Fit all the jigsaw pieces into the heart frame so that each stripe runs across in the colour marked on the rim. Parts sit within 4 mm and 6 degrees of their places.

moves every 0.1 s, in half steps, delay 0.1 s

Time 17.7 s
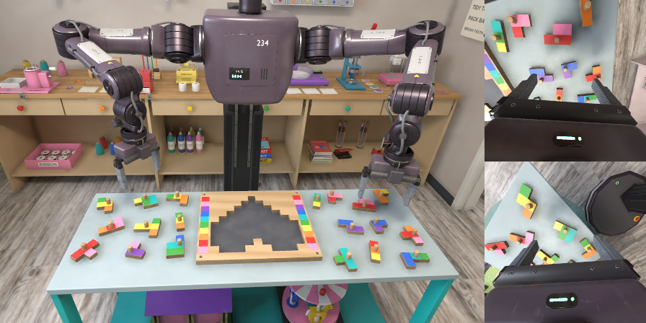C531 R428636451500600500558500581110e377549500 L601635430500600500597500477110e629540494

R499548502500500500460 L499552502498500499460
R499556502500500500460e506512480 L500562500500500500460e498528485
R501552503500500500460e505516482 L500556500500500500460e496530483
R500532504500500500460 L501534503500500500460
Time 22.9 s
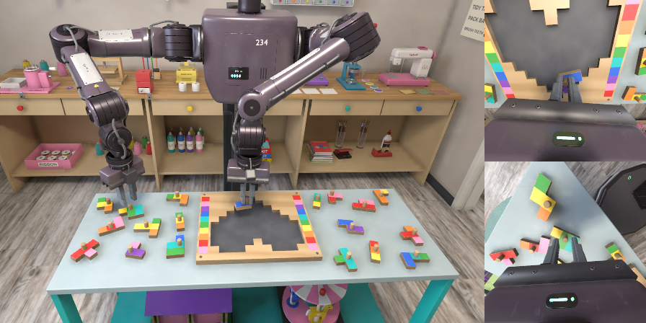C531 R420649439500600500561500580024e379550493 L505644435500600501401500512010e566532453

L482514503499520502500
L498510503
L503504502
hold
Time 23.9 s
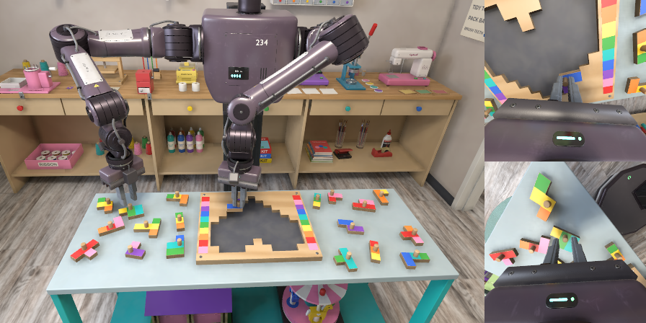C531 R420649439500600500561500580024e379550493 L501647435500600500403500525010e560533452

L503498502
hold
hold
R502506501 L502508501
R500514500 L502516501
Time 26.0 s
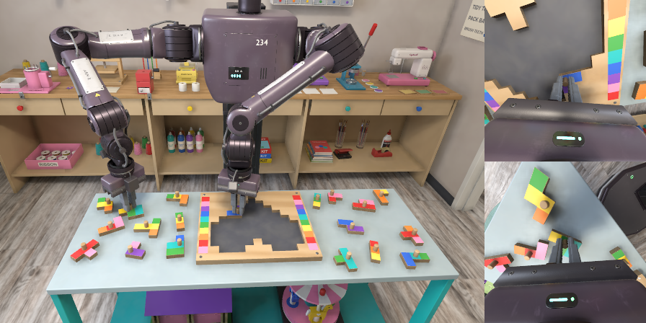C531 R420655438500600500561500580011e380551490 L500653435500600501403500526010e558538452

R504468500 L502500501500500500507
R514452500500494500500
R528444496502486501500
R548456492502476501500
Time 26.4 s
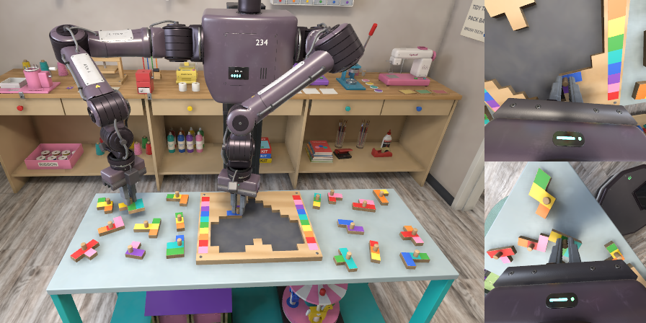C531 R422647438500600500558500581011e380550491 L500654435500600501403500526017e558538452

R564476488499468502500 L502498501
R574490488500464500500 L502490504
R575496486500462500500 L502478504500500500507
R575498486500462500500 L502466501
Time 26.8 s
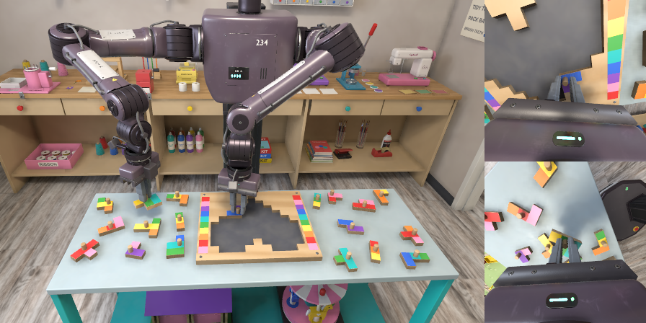C531 R436643435500600500536500593011e384547482 L500652435500600501403500526017e558538452

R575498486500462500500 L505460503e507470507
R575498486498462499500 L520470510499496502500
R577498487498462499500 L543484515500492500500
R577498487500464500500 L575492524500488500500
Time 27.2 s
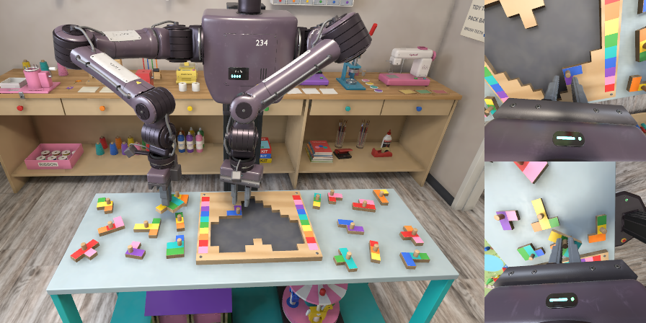C531 R452643431500600500508500600011e393546469 L503646437500600500403500524024e561532453

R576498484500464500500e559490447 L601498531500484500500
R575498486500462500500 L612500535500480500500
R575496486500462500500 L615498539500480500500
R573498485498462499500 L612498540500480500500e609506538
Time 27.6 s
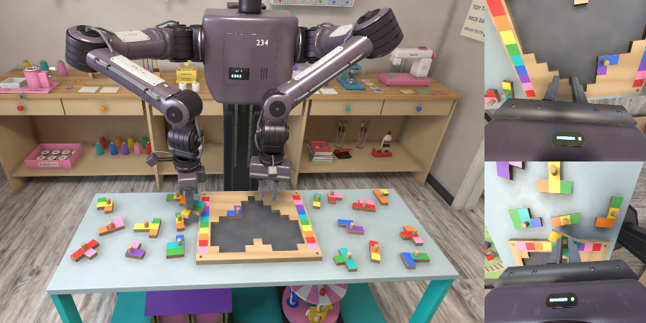C531 R468643428499600500479499598011e406544457 L525645443500600500401500511024e579530456

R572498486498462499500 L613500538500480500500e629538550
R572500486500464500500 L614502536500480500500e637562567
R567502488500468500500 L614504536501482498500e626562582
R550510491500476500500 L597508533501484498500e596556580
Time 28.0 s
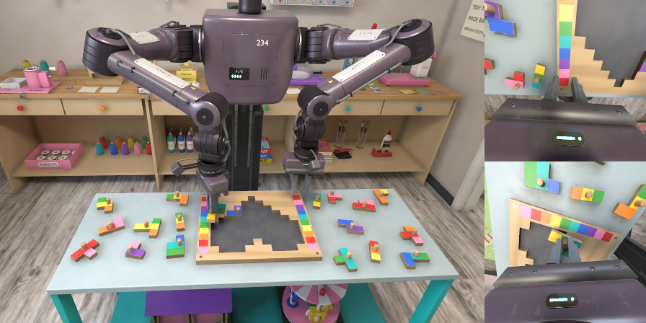C531 R484643424499600500453500588011e420544449 L550646451499600500400499496024e607536467

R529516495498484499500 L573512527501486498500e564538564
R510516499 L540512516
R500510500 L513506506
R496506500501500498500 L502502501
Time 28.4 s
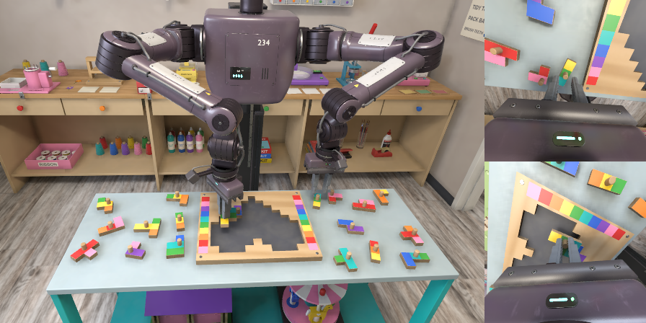C531 R491646423500600499444500583011e428545446 L564648455500600501401500489024e623544482

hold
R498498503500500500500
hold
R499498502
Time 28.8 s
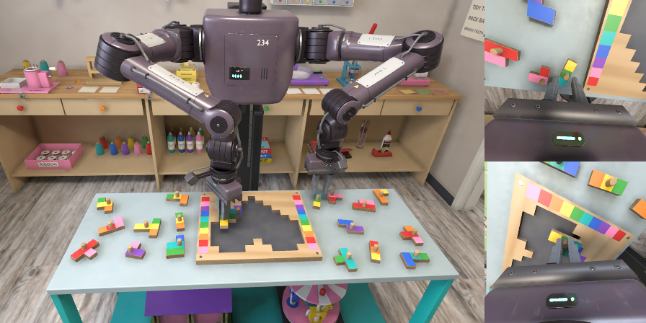C531 R490647423500600500444500583011e428545446 L564648455500600501401500489024e623545482

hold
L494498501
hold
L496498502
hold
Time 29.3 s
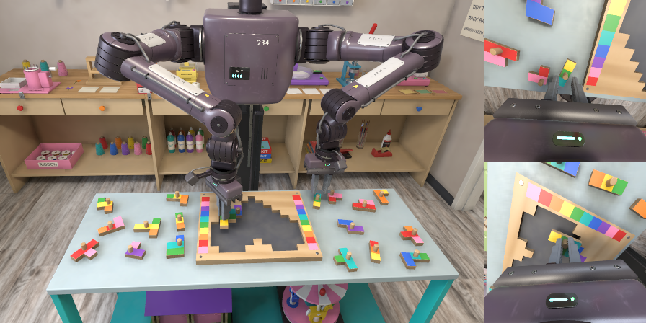C531 R490647423500600500444500583011e428545446 L563648455500600501401500489024e623545482

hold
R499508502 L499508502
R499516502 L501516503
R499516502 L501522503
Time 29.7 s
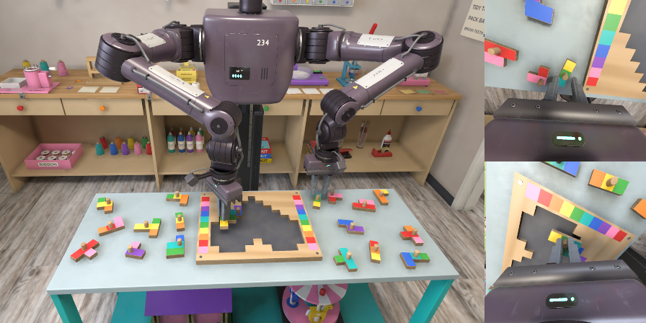C531 R490648423500600500444500583011e428546446 L563650455500600501401500489024e623545481

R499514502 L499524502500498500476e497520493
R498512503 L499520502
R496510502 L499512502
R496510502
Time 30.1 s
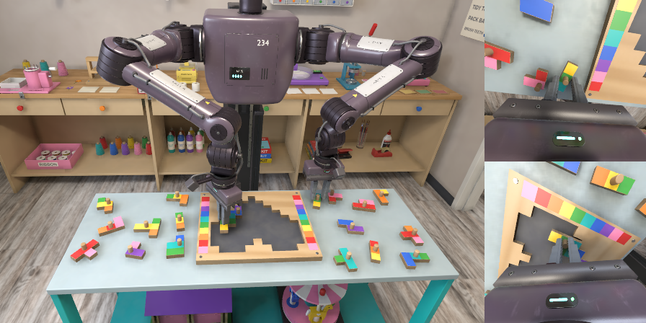C531 R490651423500600500444500583011e429548446 L563654455500600501401500488024e622548480

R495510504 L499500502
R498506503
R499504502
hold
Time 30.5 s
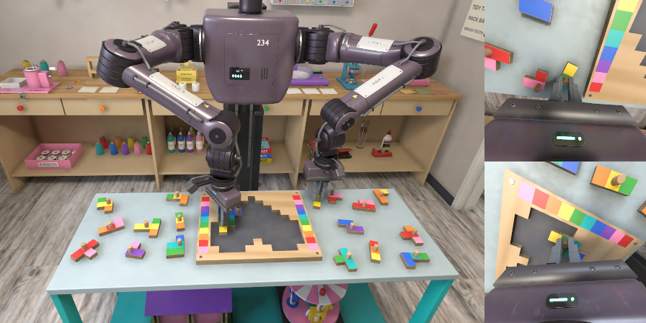C531 R490653423500600500444500583011e428549446 L563655455500600501401500488010e622549480

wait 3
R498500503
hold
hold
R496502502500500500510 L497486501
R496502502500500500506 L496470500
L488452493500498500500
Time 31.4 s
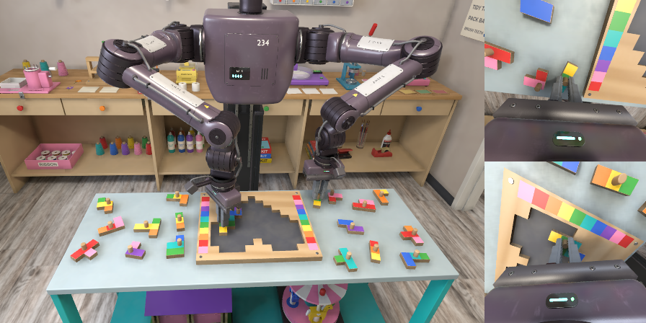C531 R490653423500600500444500583011e428549446 L563653455500600501401500488010e622548480

L482444484500494500500
L473456476500492500500
R499496502 L467474470500490500500
R499488502 L466488467498490499500
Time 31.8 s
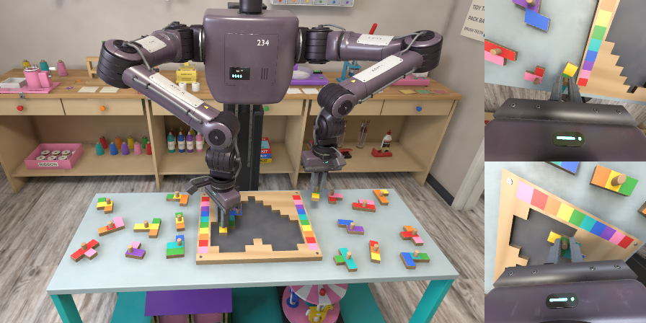C531 R489654423500600500444500583017e428549446 L559643451500600501401500483010e621544479

R499478502500500500508 L466496467498490499500
R496466500 L465498469500490500500
R486460496500498500500e487472506 L467500470499488502500
R459470486500490500500 L467500470499488502500
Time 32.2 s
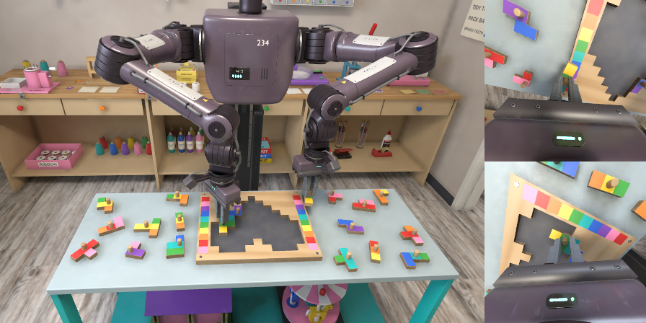C531 R489648423500600500444500583017e427547446 L552642443500600501403500475010e614544471

R430482472500482500500 L467498470500490500500
R403492458500478500500 L465498469500490500500
R387498450500474500500 L464498468498490499500e463498472
R381498449500472500500 L466498467498488499500e460498473
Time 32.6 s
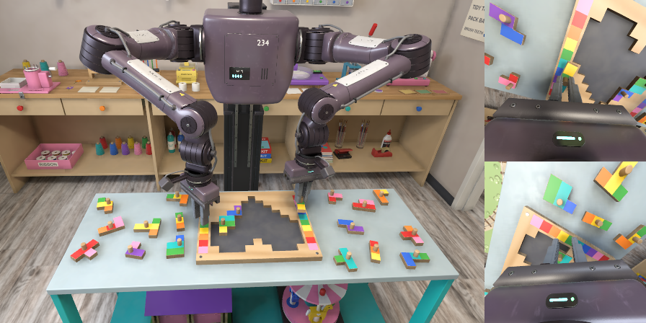C531 R472645415500600500433500574025e418543451 L545643436499600501406500467010e607544465

R380498450500472500500 L468498468500488500500e459500474
R383500450500472500500 L470502472500490500500
R387502450499472502500e473512516 L474504474499492502500
R403506458497476501500e479526511 L480510480499492502500
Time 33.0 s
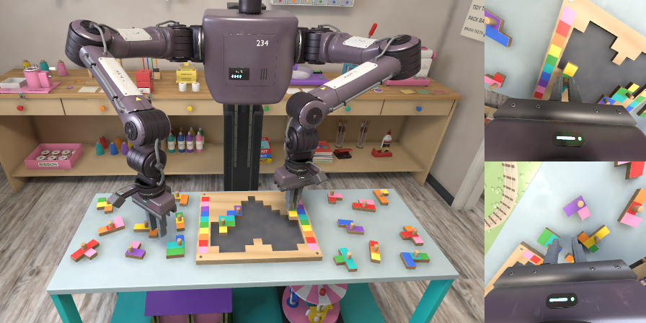C531 R446645404500600500419500558025e408541457 L537643429500600501408500460010e599544460

R427512470500482500500e492528502 L487514487
R459512483500488500500 L496514495
R484508495 L502510501
L503506502
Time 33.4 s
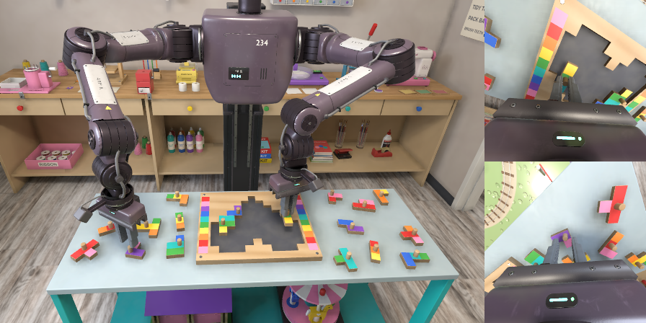C531 R432648398501600500412500548025e404545459 L535646426499600500410500457010e595546458

R502498504499500502500
hold
R502500501 L501498503
hold
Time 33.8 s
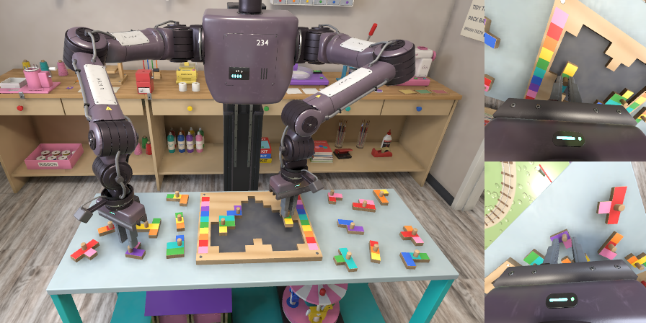C531 R432648398500600500412500548025e404546459 L535646426499600500410499457010e595547458

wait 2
R502496504 L503498502
L505498503
R503496502
hold
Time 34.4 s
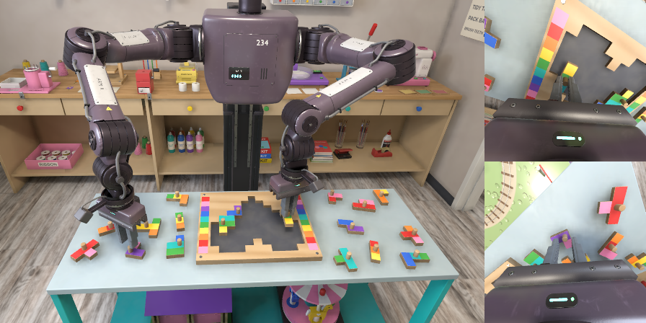C531 R432648398500600500412500548025e404546459 L535646426499600500410499457010e595546458

hold
hold
R501506503 L502508501
R501514503 L502518501
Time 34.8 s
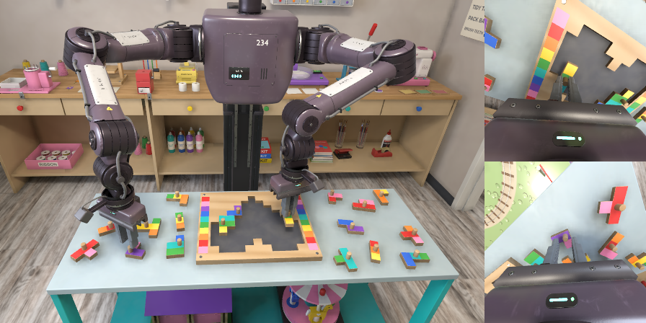C531 R432648398500600500412500548025e404546459 L535646426499600500410499457010e595546458

R501522503 L501518503
R501524503500500500475 L501514503
R502518501 L501512503
R502510501 L501512503
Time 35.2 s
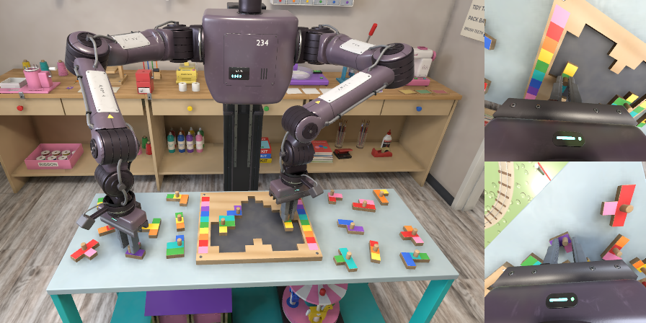C531 R432654398500600500412500548025e405548458 L535650426499600500410500457010e595549458

R502504504 L502510504
R502500504 L504508505
L502506504
L501506503
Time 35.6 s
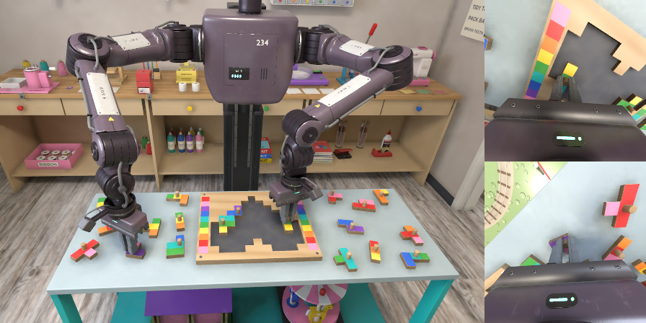C531 R432655398500600500412500548010e405549458 L536653426499600500410499457010e594550457

L502502501
hold
hold
R501486503 L503502502500500500510
R502470504 L503502502500500500507
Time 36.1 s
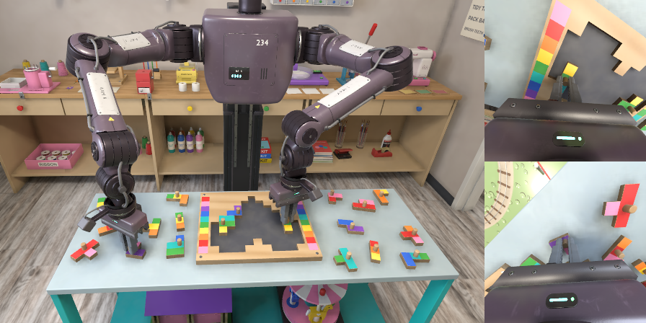C531 R432655398500600500412500548010e405549457 L535653426499600500410499457010e594550457

R516450508
R532442517500498500500
R551454528500496500500
R568474538500494500500 L501496503
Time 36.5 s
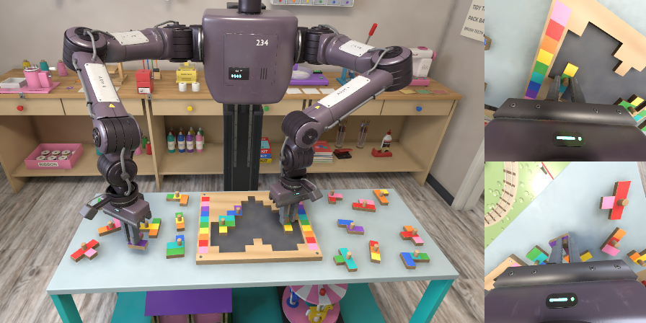C531 R436646399500600500412500548010e403545459 L536654426499600500410500457020e594550457

R579488543500494500500e520490487 L501488503
R581494544500494500500 L502480501500500500507
R581498544502494501500 L502468501
R581500544502494501500 L504460500
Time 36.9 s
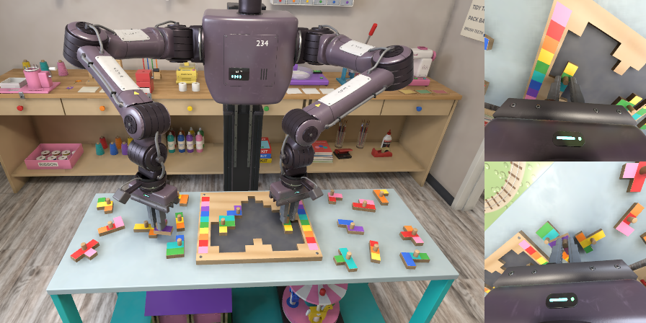C531 R452642407500600499410500544010e406542458 L536652426499600500410500457017e595550458

R581500544500494500500 L522470495500502500500
R581498544498494499500 L545484488500504500500
R581498544501494498500 L579494476500508500500
R581498544501494498500e549498474 L607498466500510500500e543486529
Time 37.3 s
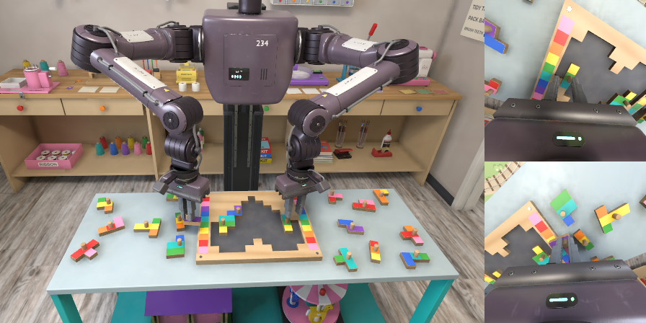C531 R469642417500600500408500540010e412543453 L540645425499600500409500459024e599546460

R581498544500494500500 L619500461500510500500
R581498544500492500500 L622498461500512500500
R580500546500494500500 L623498462500512500500
R578498545500494500500 L622498461498512499500
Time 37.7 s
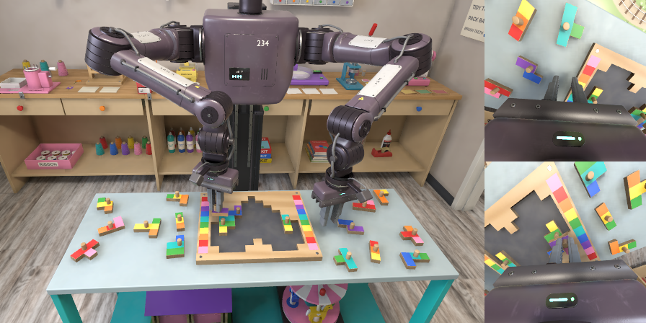C531 R487642426500600500406500535010e423543448 L565645416499600501406500466024e609544467

R577498544500494500500 L622498461498512499500
R578500542500494500500 L621498462500512500500
R576502541501494498500 L622500461500512500500
R570504539499494497500e568494493 L616502462499512497500
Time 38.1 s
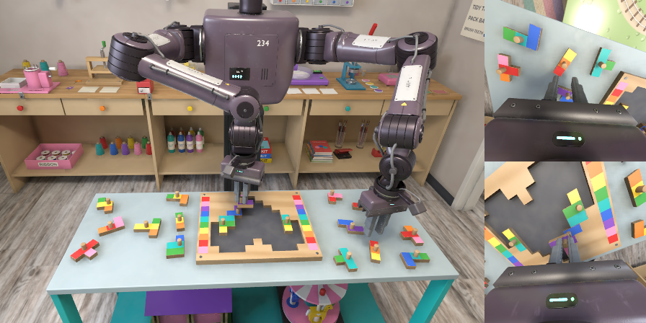C531 R505642435499600500405499531010e438545444 L593645407499600501403499475024e614544472

R550510529498496499500e562482499 L598506467499512497500e485524479
R530514519 L573508475498508499500e482534479
R512514510 L541510488498504499500e484530485
R500510504 L515506495e488516490
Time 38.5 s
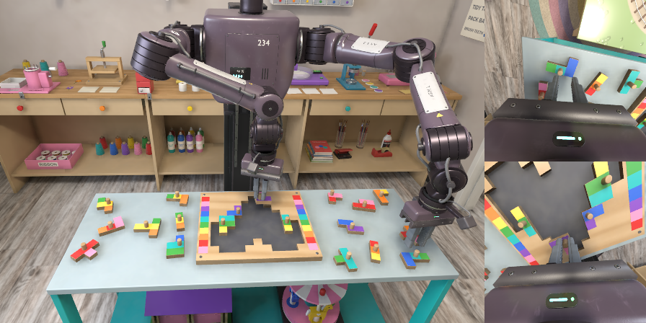C531 R517645442500600500404500528010e450544443 L615647400499600501402499482024e612548469

R496506502
L498500503
L498498503500500500500
hold
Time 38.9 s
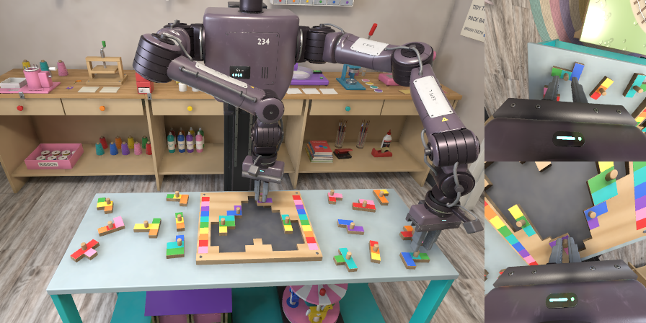C531 R517646442500600500404500528010e451545443 L617648399500600500401500483024e611550469

R499498502500498500500 L498498503
R497498501
L496496502
L493496503
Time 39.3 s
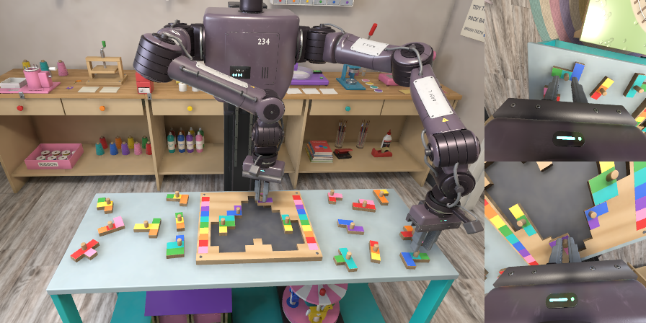C531 R517646442500600500404500527010e451544443 L617649399499600500401499483024e611550468

hold
hold
R499508502500502500500 L495506504
R497518501 L494514506
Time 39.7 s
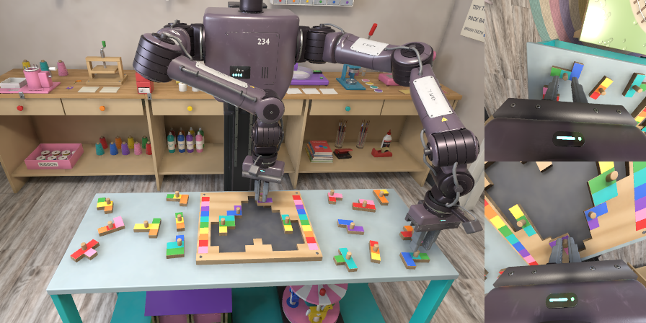C531 R517646442500600500404500527010e451544443 L617648399499600500401500483024e611550468

R496518502500502500500 L495520504
R498514503 L496522502500500500476
R498512503 L498518503
R499512502 L498510503
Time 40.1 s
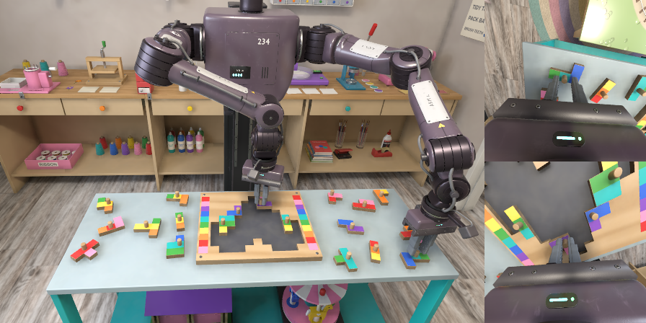C531 R517650442500600500404500529010e452547443 L616653399499600500401499483024e610552468

R501510503 L498502503
R500508504
R500506504
R501504503
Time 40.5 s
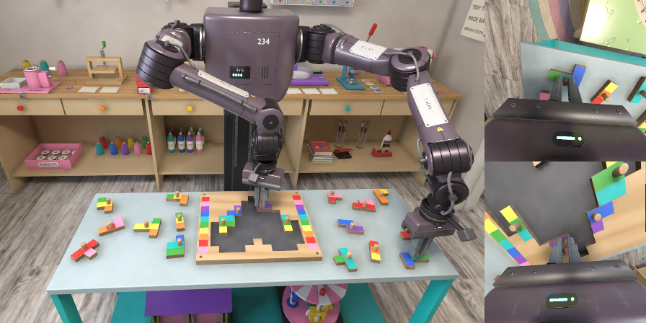C531 R517652442500600500404500529010e452548443 L616654399499600500401499483010e610553467

R499502502
hold
hold
hold
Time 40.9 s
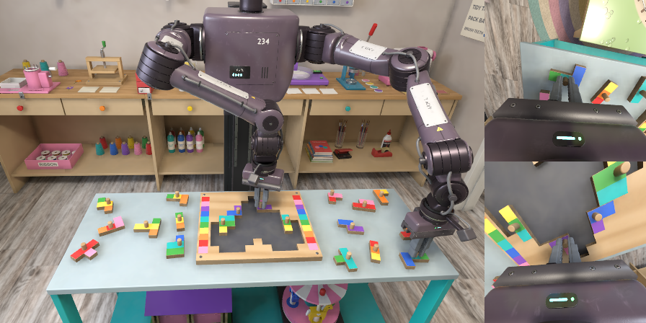C531 R517653442500600500404500528010e452549443 L616654399499600500401499483010e610553467

R499500502500500500510 L498486503
R499500502500500500507 L495470504500502500500
L481450507500508500500
L464440515500516500500
L439452525500530500500
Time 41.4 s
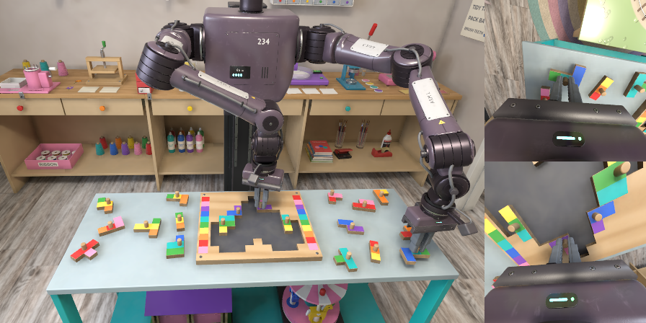C531 R517653442500600500404500528010e452549443 L614649400499600500401499486010e612550469

L416472532500540500500
R498490503 L404488536500546500500
R496480502500500500507 L403496538500548500500
R497468501 L401498537500548500500
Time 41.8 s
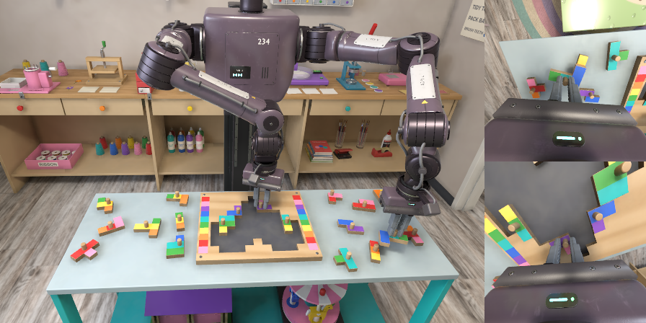C531 R518653442500600500404500528017e452549443 L598642406500600500401500514010e615544473

R496460500 L401498537500546500500e480488483
R481468488 L403498538500546500500
R463482477500498500500 L403498538500548500500
R436492460500496500500 L401498537502548501500
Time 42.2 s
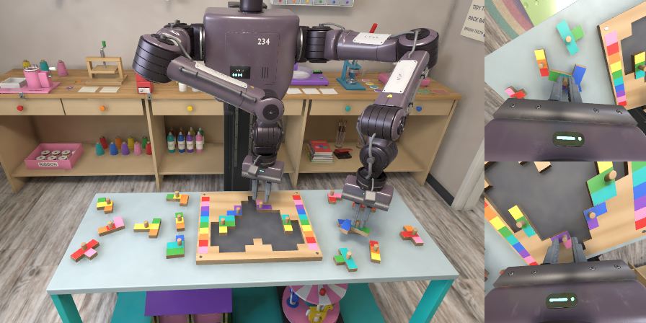C531 R516646441500600500404500528024e450545443 L577642414500600500412500548010e613541471

R413498443500496500500 L401498537502548501500
R401500435500494500500e426484512 L401498537500546500500
R400500434498494499500e428484516 L401498537500546500500
R400498434498494499500e439486518 L403498538500548500500
